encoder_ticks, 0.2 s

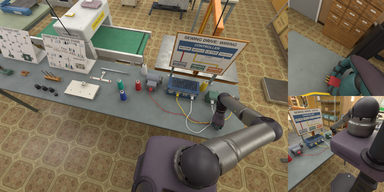R joints 55 100 51 60 99 -89 12, 416 -304 16, -1 -17 -98, -100 6 0, 21, tips 15 27 124, 24 62 125, 6 63 125, -10 40 64, -21 39 58. Torso joints 881. Base. Camera 8 167 950, 49 12 -86, 23 -97 0
2672,3183,2626,2735,3172,1031,2189,21,15,27,124,24,62,125,6,63,125,-10,40,64,-21,39,58,881,0,0,2048

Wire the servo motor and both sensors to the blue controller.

2684,3173,2627,2759,3174,1030,2203,6,18,56,114,22,49,121,5,49,119,-10,40,61,-20,39,55,881,0,0,2048
